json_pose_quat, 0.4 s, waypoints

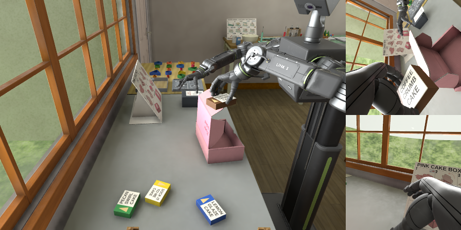R 555 -198 196, 20 64 -74, 95 6 31, 81, tips 13 -10 103, 17 89 104, 3 89 105, -11 91 103, -24 88 86. L 445 205 328, 37 21 -90, -49 87 1, 56, tips 13 -6 104, 18 -75 105, 3 -75 106, -11 -68 102, -23 -70 92. Base. Camera 601 1036 706, 3 -88 -48, -100 -3 -2
{"right": {"position": [0.555, -0.198, 0.196], "rotation": [0.137, -0.601, -0.714, -0.333], "gripper": 0.081, "thumb": [0.013, -0.010, 0.103], "index": [0.017, 0.089, 0.104], "middle": [0.003, 0.089, 0.105], "ring": [-0.011, 0.091, 0.103], "little": [-0.024, 0.088, 0.086]}, "left": {"position": [0.445, 0.205, 0.328], "rotation": [0.211, -0.247, 0.944, 0.059], "gripper": 0.056, "thumb": [0.013, -0.006, 0.104], "index": [0.018, -0.075, 0.105], "middle": [0.003, -0.075, 0.106], "ring": [-0.011, -0.068, 0.102], "little": [-0.023, -0.070, 0.092]}, "base": [0.000, 0.000, 0.000]}

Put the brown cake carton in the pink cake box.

{"right": {"position": [0.555, -0.198, 0.197], "rotation": [0.134, -0.599, -0.716, -0.333], "gripper": 0.080, "little": [-0.023, 0.088, 0.085]}, "left": {"position": [0.400, 0.122, 0.338], "rotation": [0.220, -0.007, 0.976, 0.002], "gripper": 0.041, "thumb": [0.013, -0.019, 0.104], "index": [0.018, -0.067, 0.105], "middle": [0.003, -0.069, 0.105], "ring": [-0.011, -0.069, 0.102]}}
